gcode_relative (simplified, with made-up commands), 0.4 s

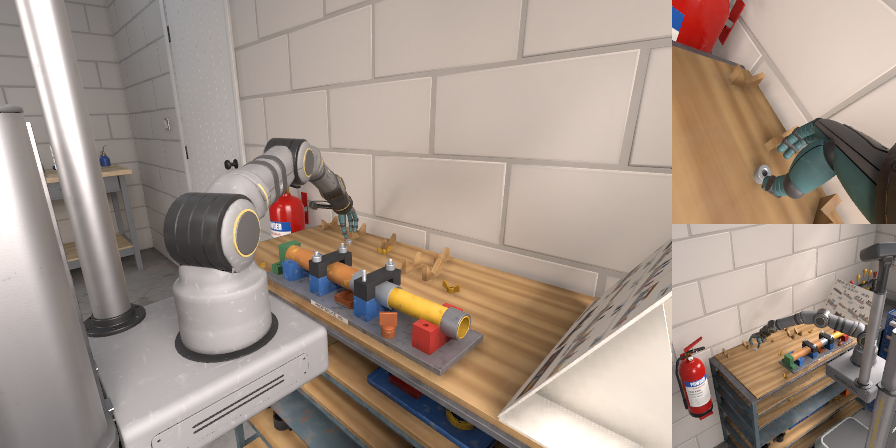R 644 345 51, 12 5 -99, 92 36 13, 35, tips 12 16 105, 17 63 105, 4 63 105. Base. Camera -129 -468 411, 63 72 -28, 74 -67 -4

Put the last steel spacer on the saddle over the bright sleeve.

G91 G1 X-0.3 Y-0.3 Z-0.3 A0.0 B0.0 C0.0 S35.4
